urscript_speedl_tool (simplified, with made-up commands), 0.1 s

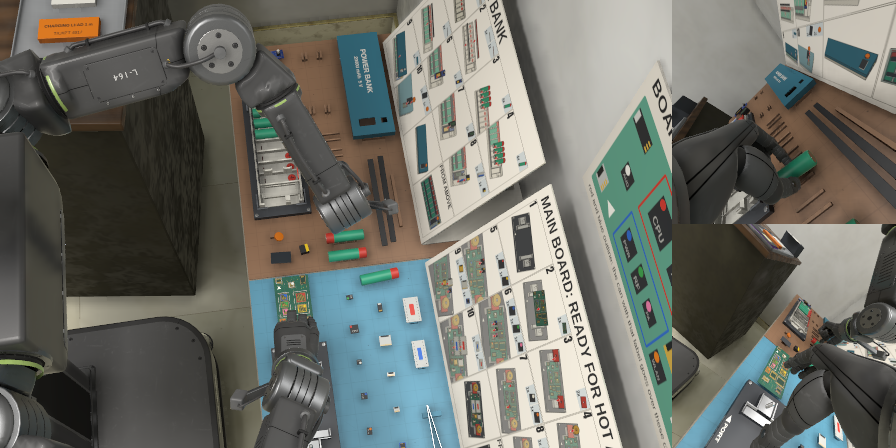R -57 1206 311, 0 100 0, -7 0 100, 81, tips 13 -10 103, 18 89 104, 3 90 105, -11 90 102, -24 88 86. L 22 1262 604, 0 100 0, 14 0 -99, 6, tips 13 -25 104, 15 -50 106, 5 -37 55, -8 -33 50, -18 -33 45. Base. Camera 2140, 1 92 40, 100 -1 0

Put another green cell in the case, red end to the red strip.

right: speedl(in_tool([0.000, 0.000, 0.000, 0.00, 0.00, 0.00]), a=5)
right: rq_move(0)
right: set_thumb([0.000, 0.000, 0.000])
right: set_index([0.000, 0.000, 0.000])
right: set_middle([0.000, 0.000, 0.000])
right: set_ring([0.000, 0.000, 0.000])
right: set_little([0.000, 0.000, 0.000])
left: speedl(in_tool([-0.012, -0.023, -0.126, 0.01, 0.01, 0.63]), a=5)
left: rq_move(255)
left: set_thumb([0.000, 0.000, 0.000])
left: set_index([0.000, 0.000, 0.000])
left: set_middle([0.000, 0.000, 0.000])
left: set_ring([0.000, 0.000, 0.000])
left: set_little([0.000, 0.000, 0.000])
set_base([0.000, 0.000, 0.00])
